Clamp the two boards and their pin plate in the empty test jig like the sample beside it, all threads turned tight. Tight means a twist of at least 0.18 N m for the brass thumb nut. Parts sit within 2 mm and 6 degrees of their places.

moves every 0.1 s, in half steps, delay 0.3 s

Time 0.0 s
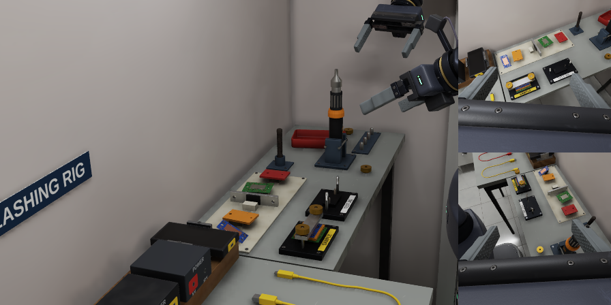C521 R582587631449559437422499563110e680529638 L563592536436554554572520567110e676566486

hold
L498500502
L496502503500500500460
L484510513500500498460
L464522526501498496460
L442536541501498492471
L427546552501498492500
L418554559501496492500
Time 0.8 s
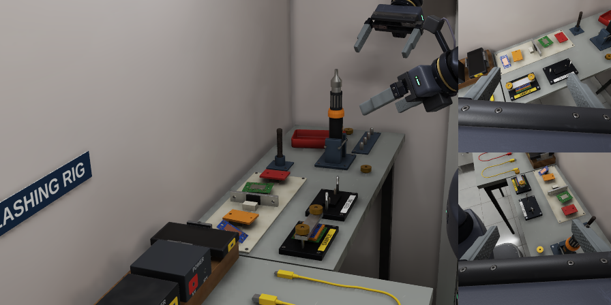C521 R582587631449559437422499563110e680529638 L560593538436555554572519567086e671560486

L415558562503492491500
L415560562503484491500
L418562561503478493500
L433552553503478495500
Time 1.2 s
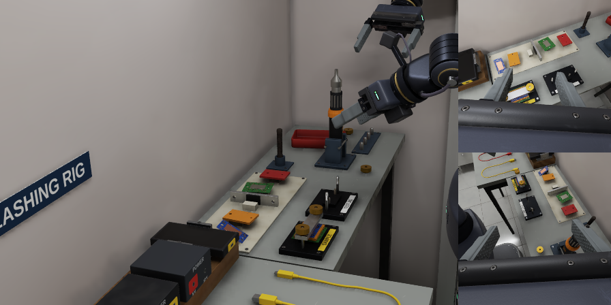C521 R581587631449559437422499563110e680529638 L544604550438559552571513569064e642541488

L455536537502484498500
L470524529502488498500
L474520526502488498500
L474522526502488498500e440502517
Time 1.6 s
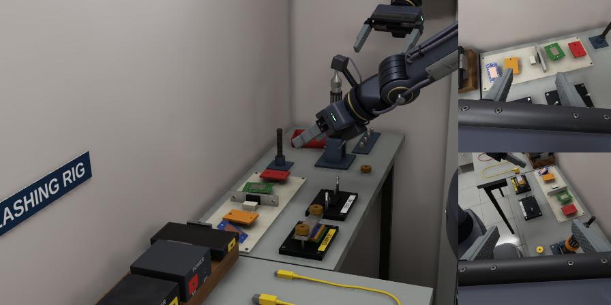C521 R581587632449559437422499563110e680529638 L528616562435561545562509578064e616532502

L472530541502484498500
L464544564503476495500
L463554589503472495500
L468556596503470495500e379536594
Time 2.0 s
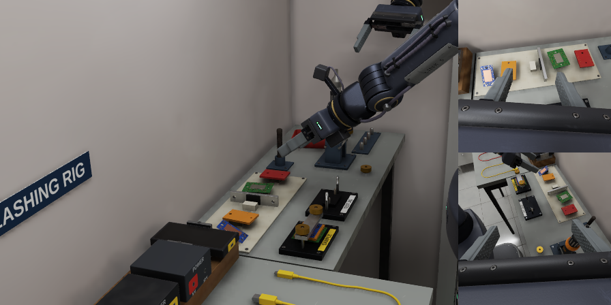C521 R581587632449559437422499563110e680529638 L522621568432562539555507583064e601532507

L474554591506470497500e398540601
L479548574504476499500
L486544555504482499500
L493536531502490500500
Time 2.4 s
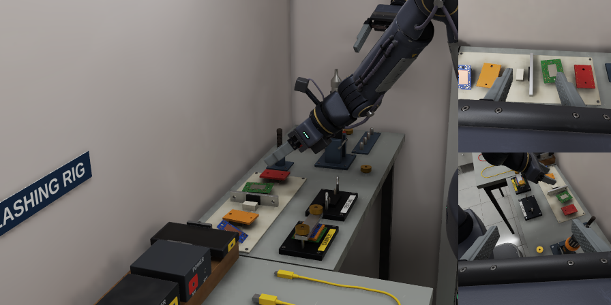C521 R581588632449559437422499563110e680530638 L514634587428564526536503593064e576540525

L498524512502496500500
L500510502
hold
hold
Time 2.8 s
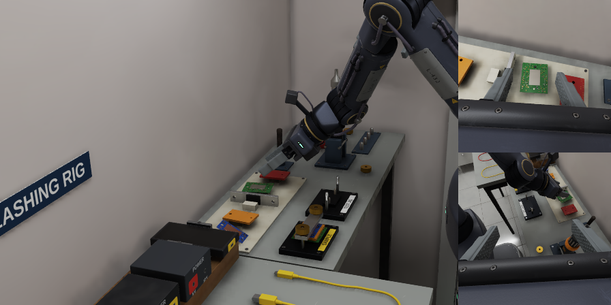C521 R581587632449559437422499563110e680530637 L512643597426564519525501597064e566546536

L502500500
hold
L500502498
L496504499
L490516502
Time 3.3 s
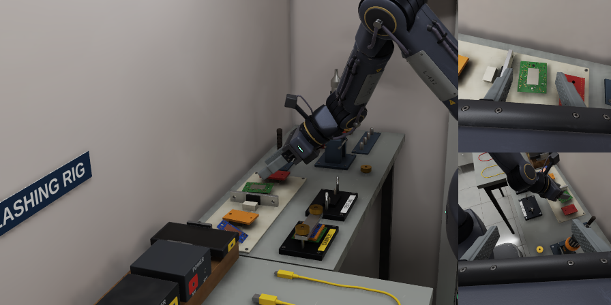C521 R581587632449559437422499563110e680530637 L512644597426564519525500597064e566547537

L481530505
L476536504
L478536503
L485526504
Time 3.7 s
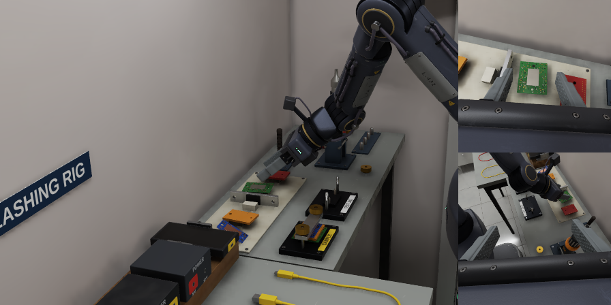C521 R581587632449559437422499563110e680530637 L510647598426564519525500597064e563550538

L490514504
hold
L500500498
L502500498500500500485
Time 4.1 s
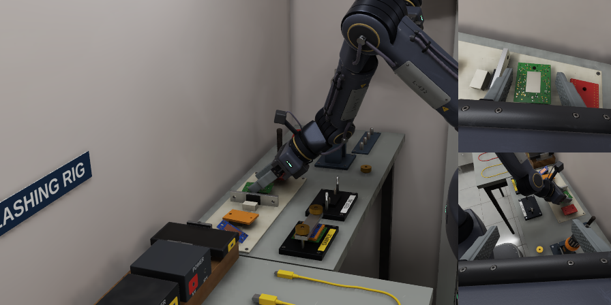C521 R581587632449559437422499563110e680530637 L505654599426564519525500597064e558554541

hold
L502498498
hold
hold
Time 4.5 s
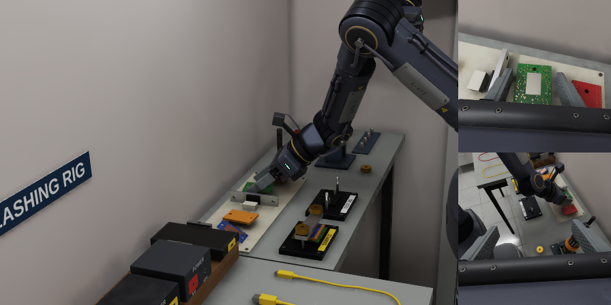C521 R581587632449559437422499563110e680530637 L505654599426564519525500597064e558555541

hold
hold
L500498500500500500495
hold
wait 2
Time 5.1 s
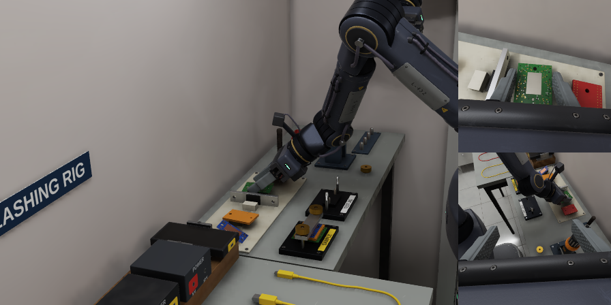C521 R581587632449559437422499563110e680530637 L505654599426564519525500597053e558555541

hold
hold
L504498497
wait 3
L502494500
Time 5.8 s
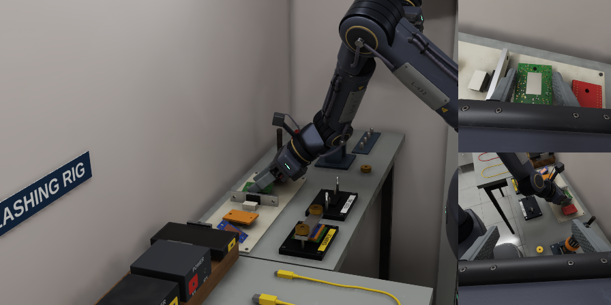C521 R581587632449559437422499563110e680530637 L505654599426564519525500597053e558554540

L502486500
L502468500
L504450497500502500500
L510440496500510500500
L517444495500522500500
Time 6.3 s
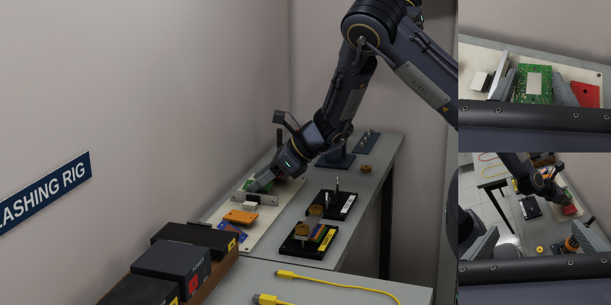C521 R581587632449559437422499563110e680530637 L505651599426564519525500597053e560552539

L529462489502538500500
L542480485502554500500
L554494483500564500500
L560498481500568500500
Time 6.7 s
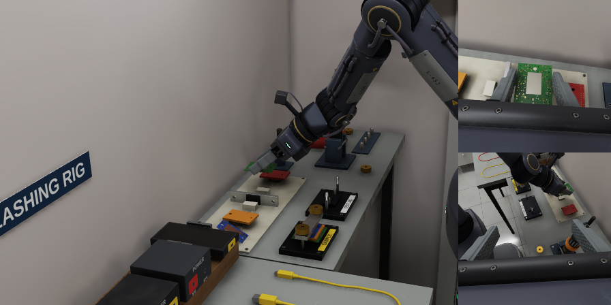C521 R581587632449559437422499563110e680530637 L509640598430564531541500591053e568544530

L558500481500564500500
L553500480500560500500
L553502480500560500500
L555500479502562500500
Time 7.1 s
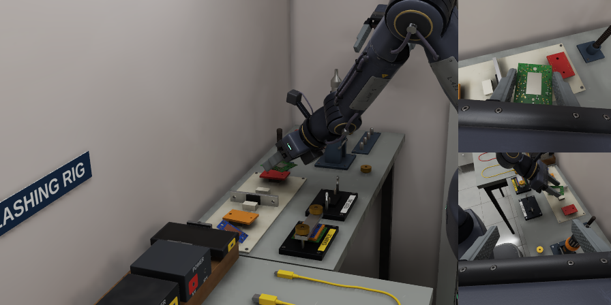C521 R581587632449559437422499563110e680530638 L520639594452564560578500562053e572546509

L559498475502566500500
L560496472502568500500e496568422
L560498472502566500500e491560445
L560500472500566500500e487550466
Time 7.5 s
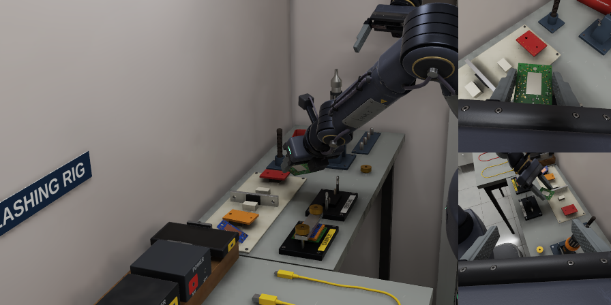C521 R581587632449559437422499563110e679530638 L533639589485565575598500520053e572558488

L553504476500556500500
L540514482500544500500
L524524488500526498500
L514530496500512498500
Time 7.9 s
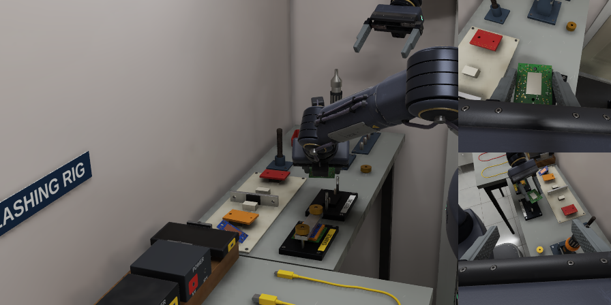C521 R581587632449559437422499563110e679529638 L545640582520565574596501473053e570568479

L504530499500504500500
L502528500
L502520500
L502510500
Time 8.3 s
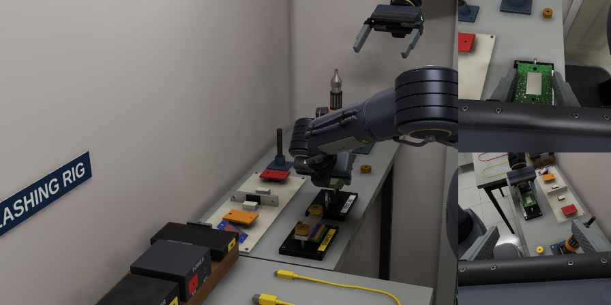C521 R581587631449559437422499563110e679529638 L548646581530564570592500461053e566574479

L502504502
hold
hold
hold
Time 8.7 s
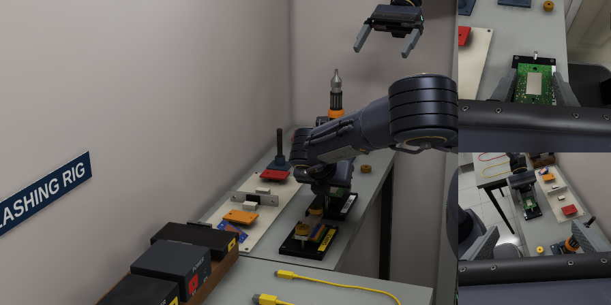C521 R581587631449559437422499563110e679529638 L548649581530564570592500461053e565575479

L500500500
L500504500
L502508502
L502510502
L502510500
L502510500
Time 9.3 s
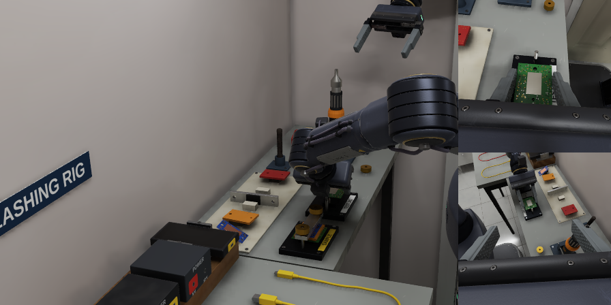C521 R581587632449559437422499563110e679529638 L548650581530564570592500461053e564576479

L502510500
L502510500
L502508500e498510498
Le499508496
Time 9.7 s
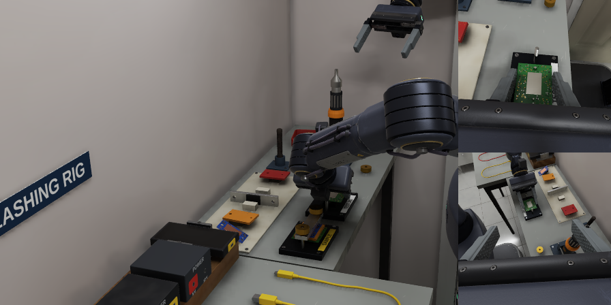C521 R581587631449559437422499563110e679529638 L548653581530564570592500461053e563578479

hold
hold
hold
L502498500
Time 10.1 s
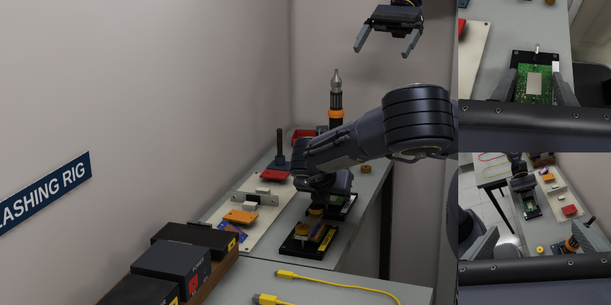C521 R581587632449559437422499563110e680529638 L548654581530564571592500461053e563579479

hold
hold
hold
L502498500500500500513
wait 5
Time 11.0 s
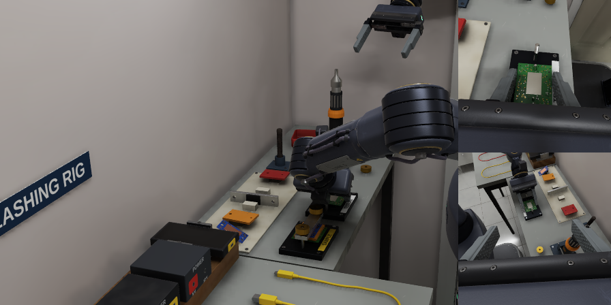C521 R581587631449559437422499563110e680529638 L548654581530564570592500461057e563579479

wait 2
L502496500
L502490500
L502472500
L500454500
L493444497500492502500
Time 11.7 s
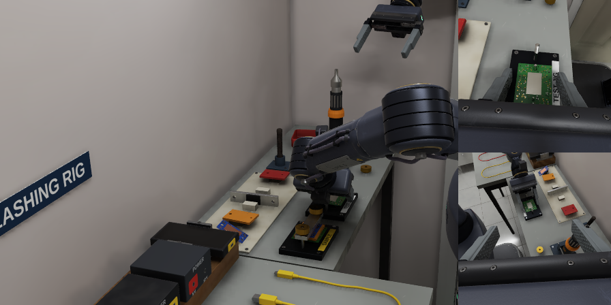C521 R581587631449559437422499563110e680529638 L548653581530564570592500461066e563578479

L485446494500484502500
L468462487500468500500
L448476480502454498490e542474481
L439490473504444499500e540482482
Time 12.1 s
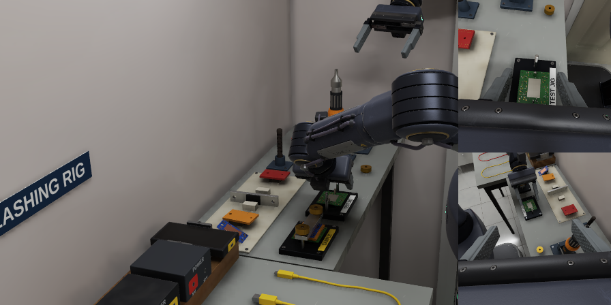C521 R581587631449559437422499563110e680529638 L547644581527565572594501465066e569570479

L433496470504438501500e539476488
L432498468502438502500e532474497
L432500466502438500500
L432500466502438500500
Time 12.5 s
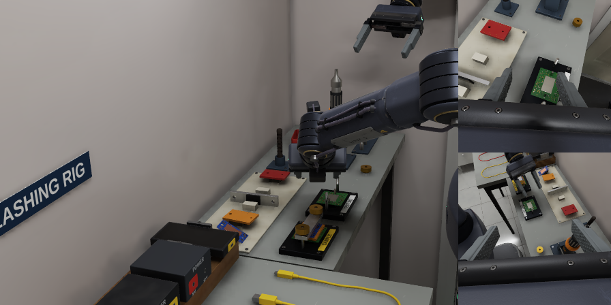C521 R581587631449559437422499563110e679529638 L535639576500563577600500500057e578564475

L432498464502436502500
L431498462500436502500
L436498464500438502500
L440500465501442504500
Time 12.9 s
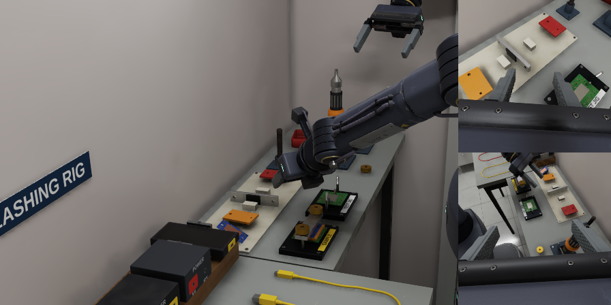C521 R581587631449559437422499563110e679529638 L519640569464562570589500546056e581558479

L446504466501448504500
L464510475500464502500
L481512485500478500500
L493510493500490500500
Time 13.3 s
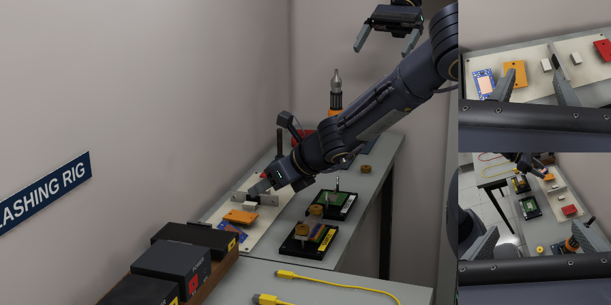C521 R581587632449559437422499563110e679529638 L505640561436561548560500580056e578551489

L500504498
hold
hold
hold
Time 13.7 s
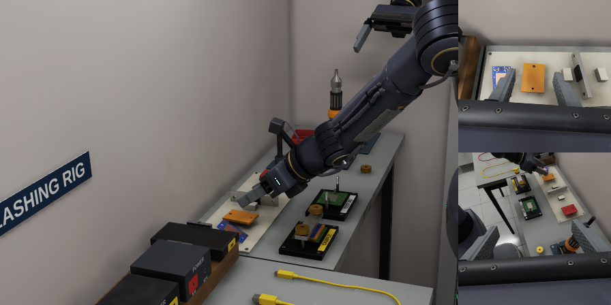C521 R581587632449559437422499563110e679529638 L501642558430561538548500588056e575552490

hold
hold
L502498502
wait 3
L500504502
L497510505
L487522508
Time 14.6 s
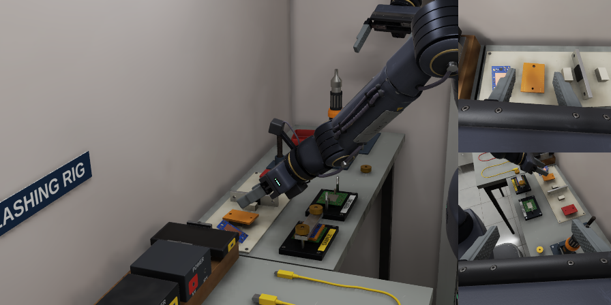C521 R581587632449559437422499563110e679529638 L501642558430561538548500588056e575552491

L478534512
L478538512
L481530511
L489520508
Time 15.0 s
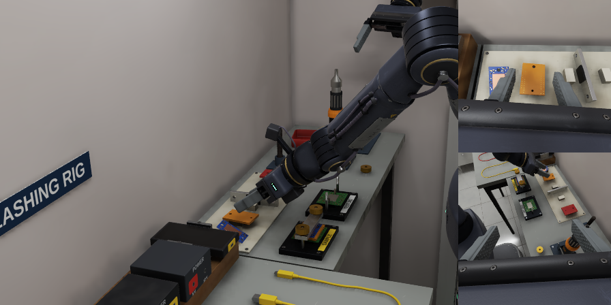C521 R581587632449559437422499563110e679529638 L498648560430561538548500588056e569558490

L494510503
hold
hold
L502498500500498502483
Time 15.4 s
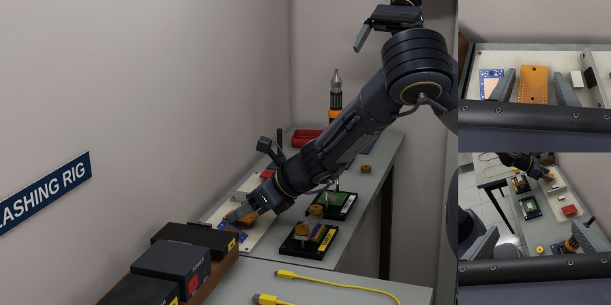C521 R581587631449559437422499563110e680529638 L495653562430561538548500588056e564563490

hold
L502498500500500500500
hold
hold
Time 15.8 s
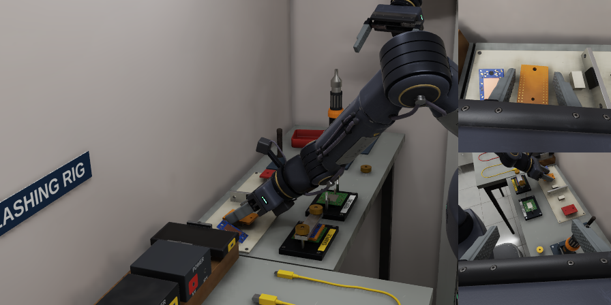C521 R581587631449559437422499563110e680529638 L495653562429560538547500588056e564563490

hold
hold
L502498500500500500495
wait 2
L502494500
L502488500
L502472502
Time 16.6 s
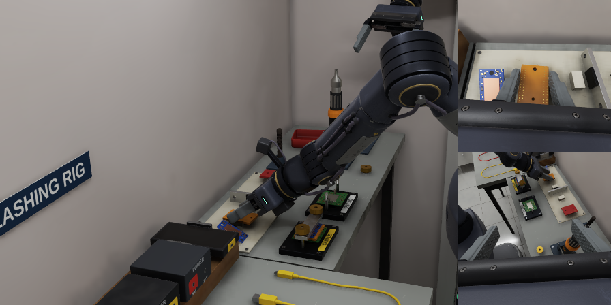C521 R581587631449559437422499563110e680529638 L495653562430560538548500588043e564563490

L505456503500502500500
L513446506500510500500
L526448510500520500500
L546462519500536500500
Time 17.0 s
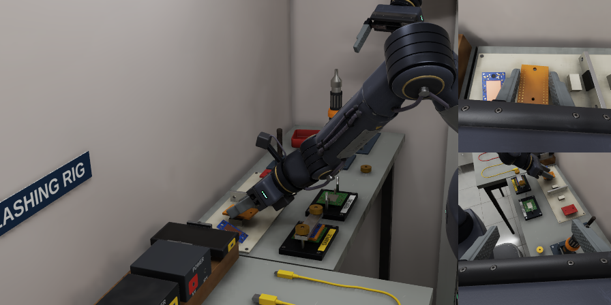C521 R581587631449559437422499563110e680529638 L495647562430560538548500588043e568558492

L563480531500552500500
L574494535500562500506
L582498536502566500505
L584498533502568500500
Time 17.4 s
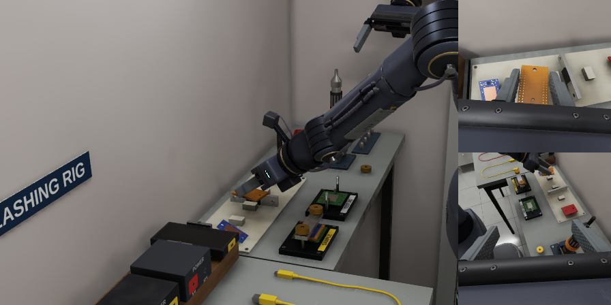C521 R581587632449559437422499563110e679529638 L504639566442561554568500573043e576554487

L584498531500568500500e498546460
L586498531500568500500e488542474
L588498531500566500500e479538485
L586498529502566500500e471534496
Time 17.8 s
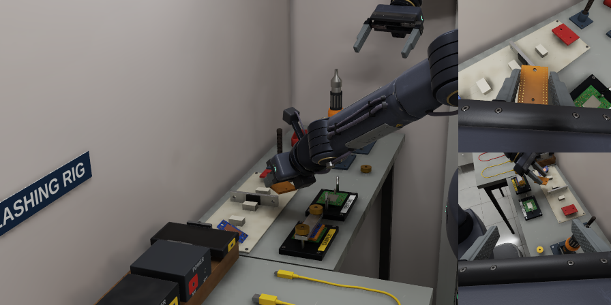C521 R581587631449559437422499563110e679529638 L522639573475561576595500531043e578563477

L581502526500564500500e465530508
L570506521500554500500
L555512514500540500500
L534522509500526500500
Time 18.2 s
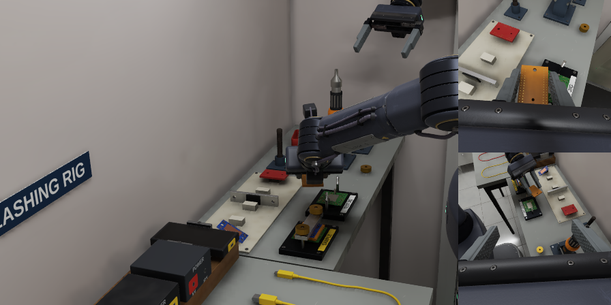C521 R581587631449559437422499563110e679529638 L540640579514561578598501481043e572570475

L517528503500512500500
L506528501
L504524499
L502514500
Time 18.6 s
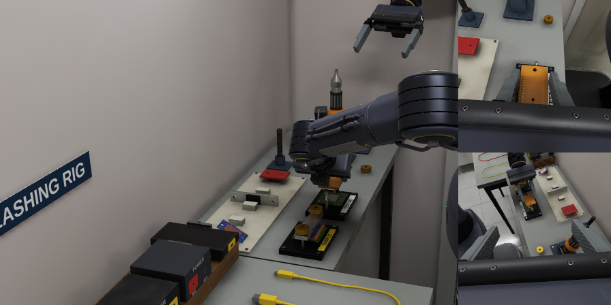C521 R581587632449559437422499563110e680529638 L548644581531560574592500461043e566575477

L500506500
hold
hold
hold
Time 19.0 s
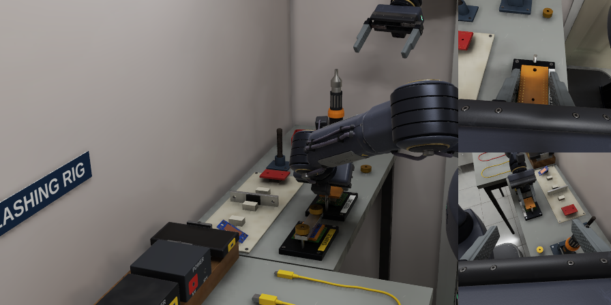C521 R581587631449559437422499563110e680529638 L548648581531560574592500461043e565577477

L502500502
L502504502502500500500
L502506500
L502508500502500500500
L502498500500500500500
hold
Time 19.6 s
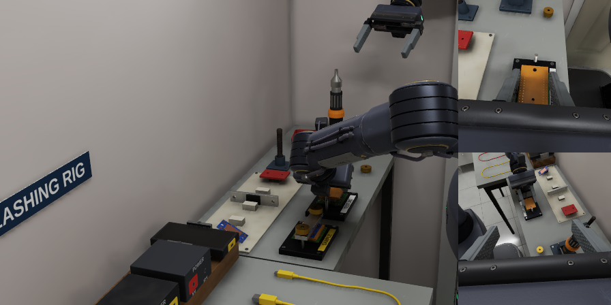C521 R581587632449559437422499563110e679529638 L548649581531560574592501461043e565578477

hold
hold
hold
hold
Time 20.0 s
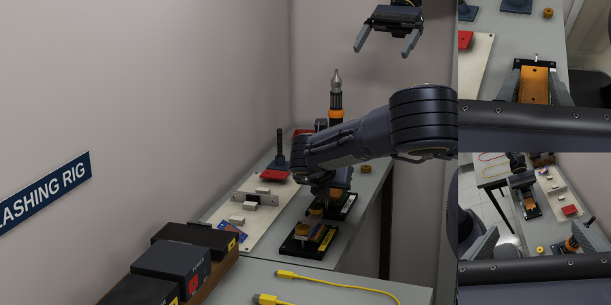C521 R581587631449559437422499563110e679529638 L548648581531560574592501461043e565578477

hold
L502496498
hold
L502496498
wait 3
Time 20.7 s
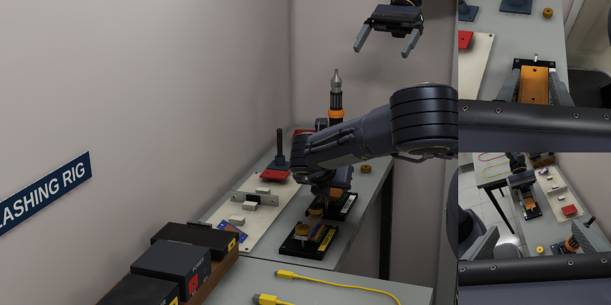C521 R581587631449559437422499563110e680529638 L548648581531560574592501461043e565578477

hold
L502502500502502498500
L502504500
L500506500502500500500
L502508500
L502508500
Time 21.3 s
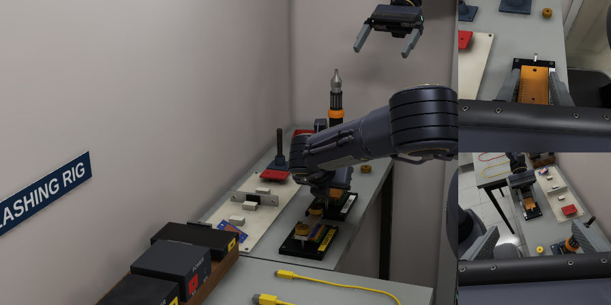C521 R581587631449559437422499563110e679529638 L548649581532559574592500460043e564579477

L502508502
L502508502
L502506500
hold
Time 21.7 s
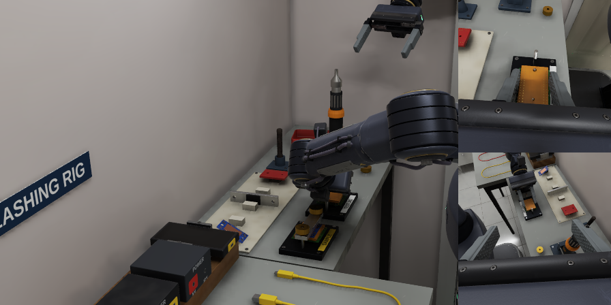C521 R581587631449559437422499563110e680529638 L548651581532558575592500461043e564581477

L502498500
hold
hold
hold
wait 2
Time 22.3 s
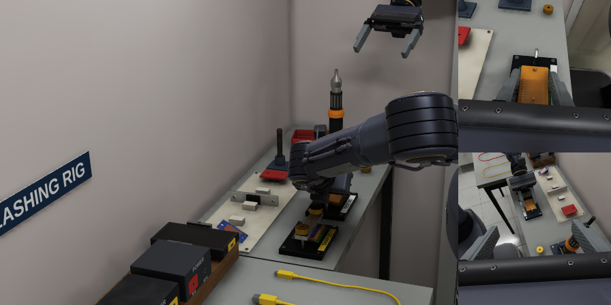C521 R581587631449559437422499563110e679529638 L548651581532558575592500461043e564581477

L502498500500500500513
hold
hold
hold
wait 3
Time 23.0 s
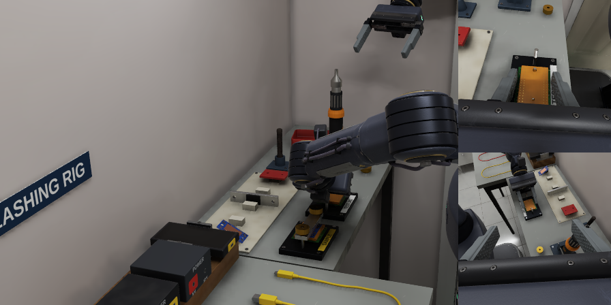C521 R581587631449559437422499563110e680529638 L548651581532558575592500461056e564581477

hold
L502496500
L502490500
L502476500
L500462500500498500500
L491454495500492500500
L480454487500482500500
